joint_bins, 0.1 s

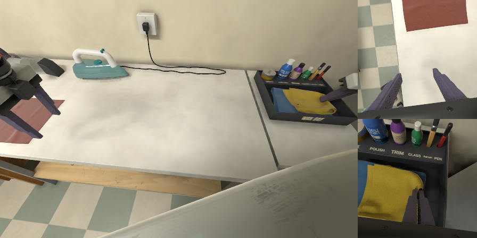R joints 93 100 -101 70 -85 57 -8, 363 -760 50, 39 -17 -91, -40 -92 0, 4. L joints 108 48 -107 93 -86 89 -68, 509 300 120, 5 13 -99, 93 -36 0, 80. Torso joints 365. Base. Head -17 52. Camera 141 -22 466, 58 -18 -79, -30 -95 0

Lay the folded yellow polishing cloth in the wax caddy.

128 128 128 128 128 128 128 47 128 128 128 128 128 128 128 159 128 128 128 128 128 128
